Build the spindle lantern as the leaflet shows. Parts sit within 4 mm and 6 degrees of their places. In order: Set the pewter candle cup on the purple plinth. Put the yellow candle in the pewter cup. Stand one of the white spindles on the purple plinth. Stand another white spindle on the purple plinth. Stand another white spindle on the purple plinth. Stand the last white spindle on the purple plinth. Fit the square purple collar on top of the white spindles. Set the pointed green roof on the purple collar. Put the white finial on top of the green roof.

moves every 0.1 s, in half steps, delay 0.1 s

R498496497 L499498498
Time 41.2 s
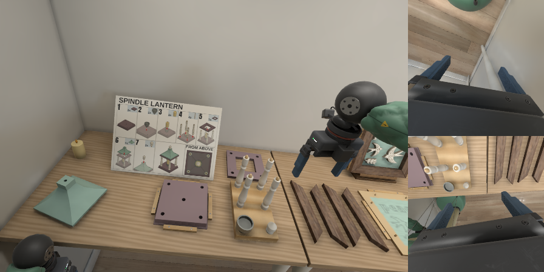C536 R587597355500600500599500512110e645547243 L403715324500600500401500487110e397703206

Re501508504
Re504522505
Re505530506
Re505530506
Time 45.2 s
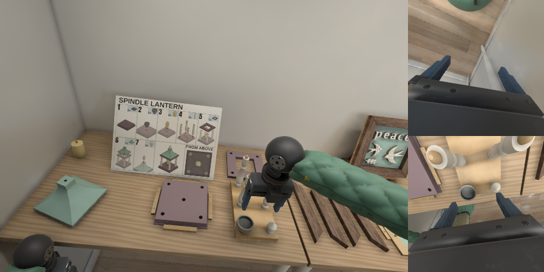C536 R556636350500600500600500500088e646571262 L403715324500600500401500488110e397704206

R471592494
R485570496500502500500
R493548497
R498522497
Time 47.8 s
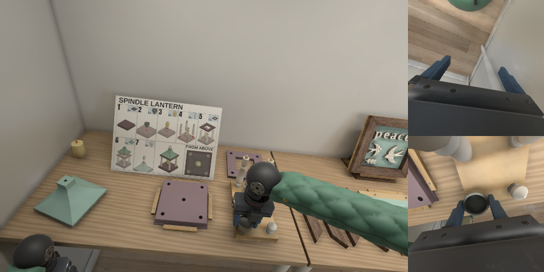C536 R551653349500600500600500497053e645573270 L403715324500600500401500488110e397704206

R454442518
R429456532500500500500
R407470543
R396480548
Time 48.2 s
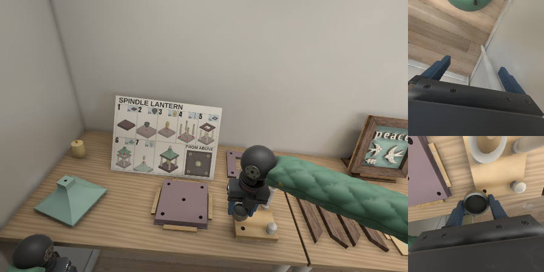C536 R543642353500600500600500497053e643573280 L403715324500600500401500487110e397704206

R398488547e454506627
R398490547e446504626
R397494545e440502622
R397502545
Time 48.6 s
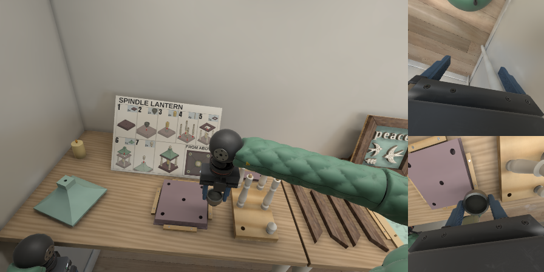C536 R522639363500600500600499497053e633574307 L403715324500600500401500488110e397703206

R406512541
R427526533501500502500
R452536520
R479532508
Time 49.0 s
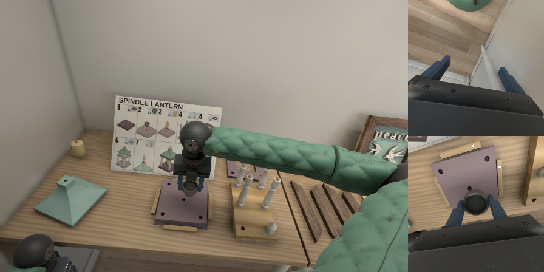C536 R503643372500600500600500496053e620577328 L403715324500600500401500488110e397704206

R493522500
hold
hold
R497496500
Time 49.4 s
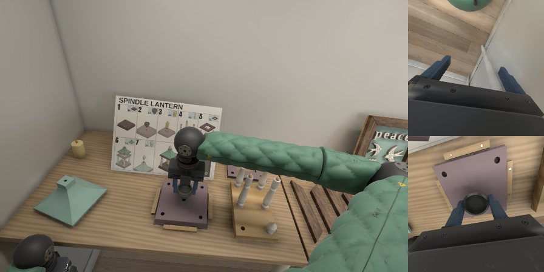C536 R501648373500600500600500496053e618579331 L403715324500600500401500488110e397704206

hold
hold
hold
hold
R499502496
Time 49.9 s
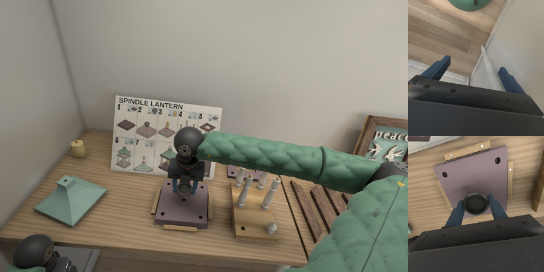C536 R500648373500600500600500497053e618579331 L403715324500600500401500487110e397704206

R499508496
R499512498
R499514498
R499518498
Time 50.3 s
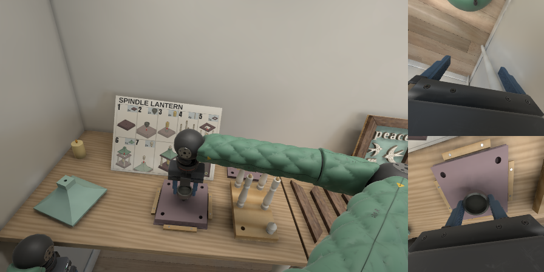C536 R501650373500600500600500497053e618580331 L403715324500600500401500488110e397704206

R498520497
R498518497502500499500
R498514497
R499506498
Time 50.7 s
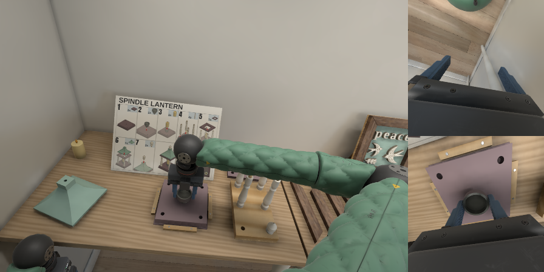C536 R501655373500600501600500496053e617582331 L403715324500600500401500488110e397704206

hold
hold
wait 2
R499502498500500500535
hold
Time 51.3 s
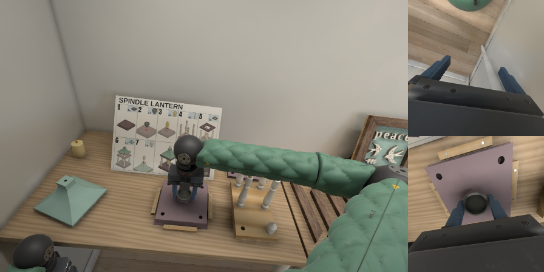C536 R501655373500600501600500497053e617582331 L403715324500600500401500488110e397704206

hold
hold
hold
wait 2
R498494497
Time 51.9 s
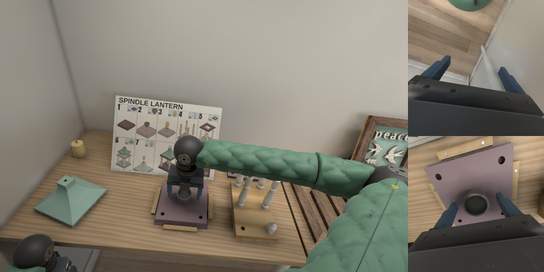C536 R501656373500600500600500497088e617582331 L403715324500600500401500487110e397704206

R496482498
R494462499e500484503
R482446503503496500500e494474512
R464436509504490502500
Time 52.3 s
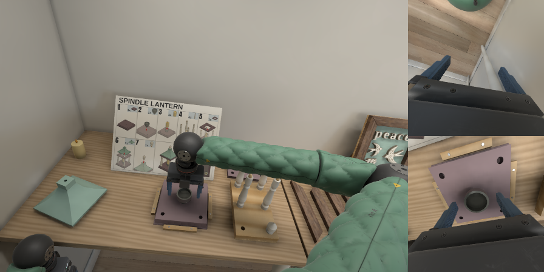C536 R500651373500600501600500497088e617581331 L403715324500600500401500488110e397704206

R440442516506486501500
R417452526507484503500
R397468532510480503500
R393482536511476505500
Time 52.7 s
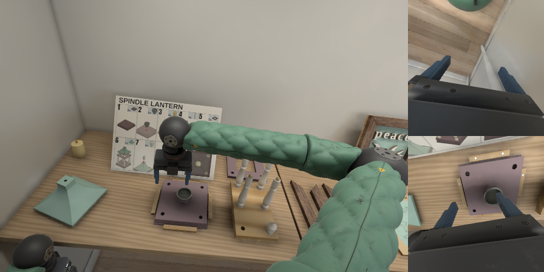C536 R487641378498600505600502507088e610577340 L403715324500600500401500487110e397704206

R388488537512474506500e417504573
R385492536512474506500e413502571
R387490538512474506500e414502565
R388492539512472506500e415504559
